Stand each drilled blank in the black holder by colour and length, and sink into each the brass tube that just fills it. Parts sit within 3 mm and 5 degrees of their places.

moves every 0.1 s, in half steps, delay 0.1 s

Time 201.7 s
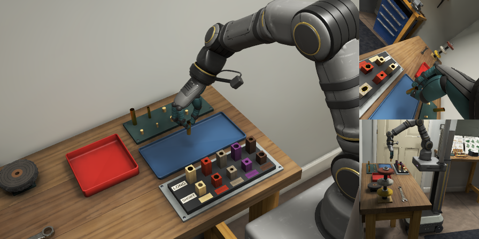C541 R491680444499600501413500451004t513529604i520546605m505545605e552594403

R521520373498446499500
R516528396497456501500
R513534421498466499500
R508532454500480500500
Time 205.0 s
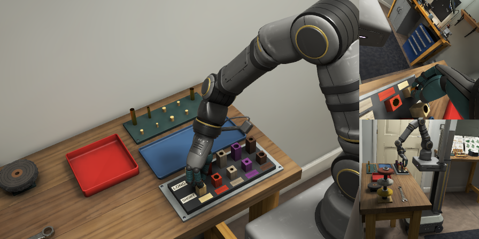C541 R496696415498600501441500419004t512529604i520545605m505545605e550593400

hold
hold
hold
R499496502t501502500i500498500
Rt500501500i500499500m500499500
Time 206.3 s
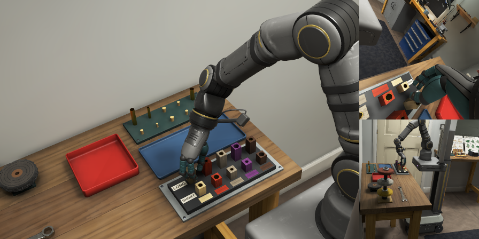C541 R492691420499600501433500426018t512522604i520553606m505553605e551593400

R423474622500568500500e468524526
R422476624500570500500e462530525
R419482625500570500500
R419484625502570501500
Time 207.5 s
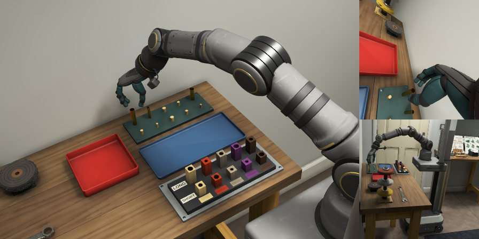C541 R454687479500600500405501532028t512519604i520559606m505560605e527620415

R498518506
hold
hold
R502500501
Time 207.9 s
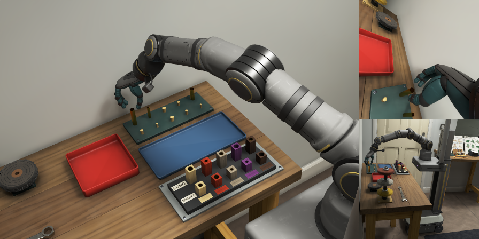C541 R452691482500600500407500537028t512519604i520559606m505560605e525624416

hold
hold
R501508503t500505500i500494500m500495500
R501518503
R501524503t500505500i500494500m500495500
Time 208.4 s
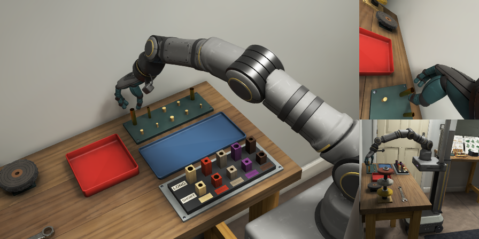C541 R452692482500600500407500537024t512521604i521557606m505558605e525624416

R502522501t500504500i499493500m500495500
Rt500504500i500494500m500495500
R500506500t500504500i500493500m500495500
Rt500504500i500493499m500495500
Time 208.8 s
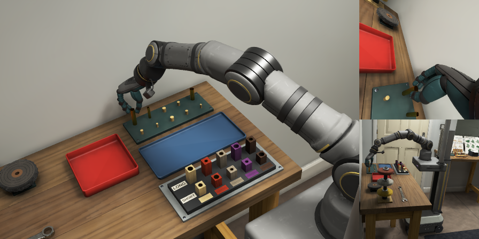C541 R452695482500600500407500537012t513526604i520549606m505552605e525626417

Rt500504500i500493499m500495500
Rt500499500i500497500m500494500
Rt500504499i499498499m500499499
Rt501506498m500499498
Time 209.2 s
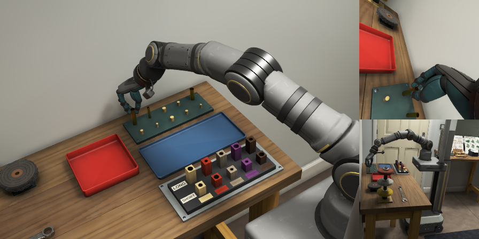C541 R452695482500600500407500537007t513526605i521545606m505547606e525626417

hold
Rm500499499
R502496501t500504499
R502482501
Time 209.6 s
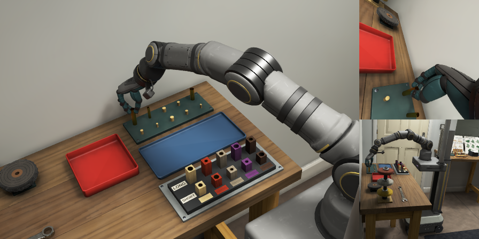C541 R452695482500600500407500537006t513528604i520545605m505549605e525626417

R505464498
R519440490499494502500
R539426477500486500500e526434478
R573428458500470500500e550410473
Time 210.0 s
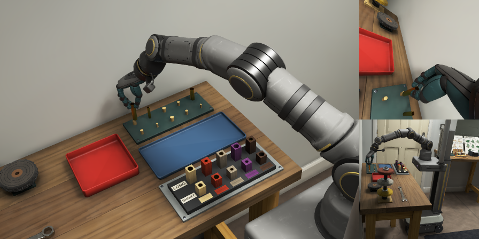C541 R453689481500600500406500535006t513528604i520545605m505549605e526623416

R603444438500458500500e569398468
R623460425500450500500
R632472420500448500500
R633480418501446498500
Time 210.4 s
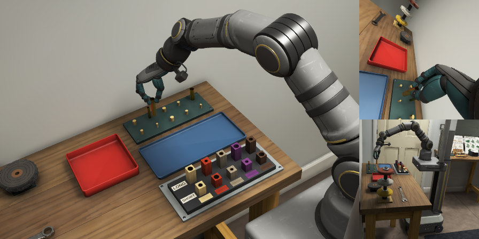C541 R474679469499600501400499507006t512528604i520545605m505549605e541602409

R633484418501444498500
R634488418501444498500
R634492420498444499500
R628498422498448499500
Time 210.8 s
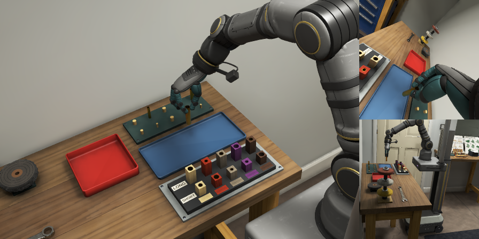C541 R494676456499600503402499478006t512528604i520545605m505549605e552594404

R621502426498450499500
R603508436500458500500
R585512450500464500500
R556518469499478497500
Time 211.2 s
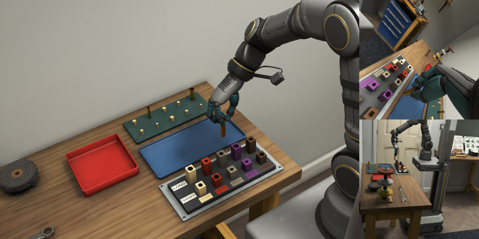C541 R514677443497600503412499452006t512528604i520545605m505549605e561589397

R530520484499488497500
R510516496
R503510499498498499500
hold
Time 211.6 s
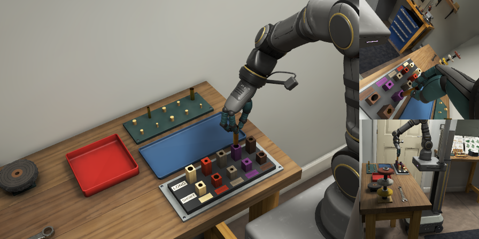C541 R519680440498600502416500445006t512528604i520545605m505549605e563589396

hold
R501500503
hold
hold
hold
R500500500
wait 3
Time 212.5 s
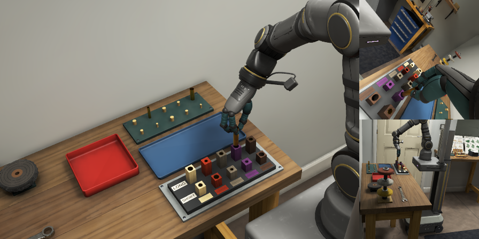C541 R519680440498600502417499445006t512528604i520545605m505549605e562589396

R502502501
R502504501
hold
R502504501
hold
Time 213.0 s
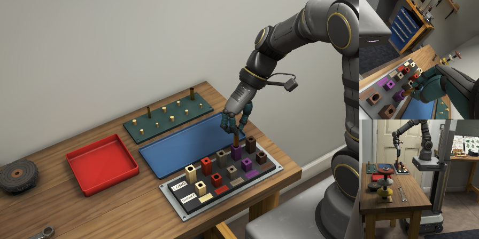C541 R520681440498600502417499445006t512528604i520545605m505549605e562589397

hold
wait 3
R499502502
R499504502
R499508502
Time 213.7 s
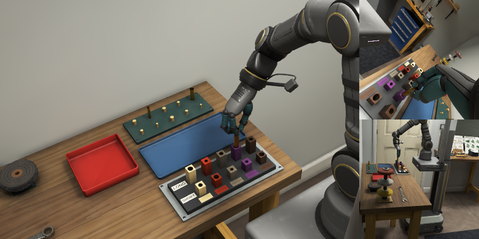C541 R520681440498600502417499445006t512528604i520545605m505549605e562589397

R501508503
R502510501
R502510501
hold
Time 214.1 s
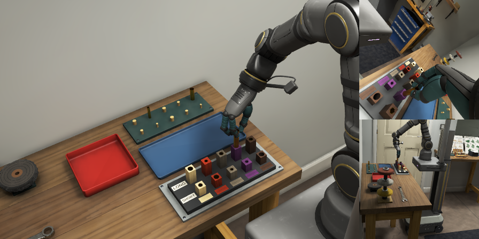C541 R520683440498600502417499445006t512528604i520545605m505549605e562589398

R499502502
hold
hold
hold
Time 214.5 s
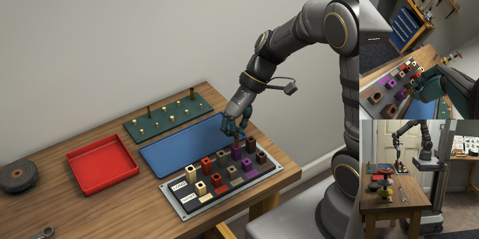C541 R520684440498600502417499445006t512528604i520545605m505549605e561589398

R500506500
R500512500
R502524501
R501530503
R501534503
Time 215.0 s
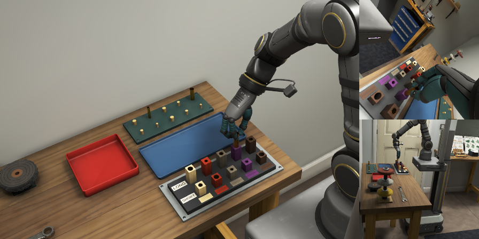C541 R520686440498600502417499445006t512528604i520545605m505549605e561590399

R500532500
R500526500
R502518501
hold
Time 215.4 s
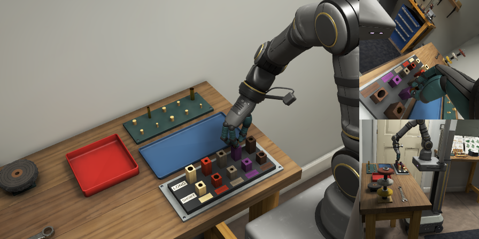C541 R519691440498600502417499445006t512528604i520545605m505549605e559591402

hold
R500500500
hold
hold
hold
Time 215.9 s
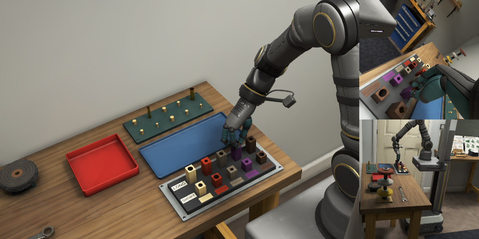C541 R520693440498600502417499445006t512528604i520545605m505549605e559592403

R501498503t501503499i500499500
R501496503t500501500m500499500
Rt500499500i500501500m500501500
R500492500t500498500m500502500
R499484504t500498500i500502500m500502500
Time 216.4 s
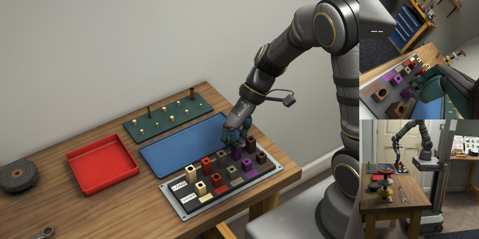C541 R520692440498600502417499445008t513527605i520546606m505550605e559592403

R496472511500504500500t500497500i500503500m500503500
R485466542500516500500t500495500i500508500m500506500
R472466575500530500500t500492500i500513500m500509500
R458476610498544499500t500494500m500507500e472524536
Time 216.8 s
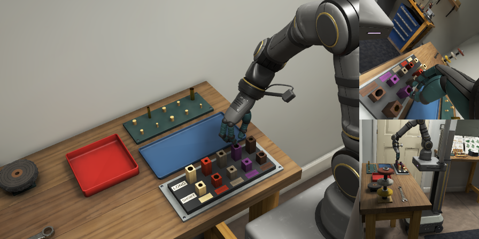C541 R518688444498600502414500449017t512523604i520551605m506554605e559592403

R449486631498552499500
R443496641498556499500
R443502645500558500500
R443510645500560500500
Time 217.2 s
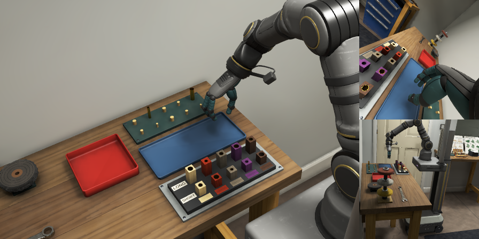C541 R510685463500600501404500474029t512519604i520560606m506560605e554596410

R444514644500560500500
R446520638500556500500
R449524631502552501500
R458528610502544501500
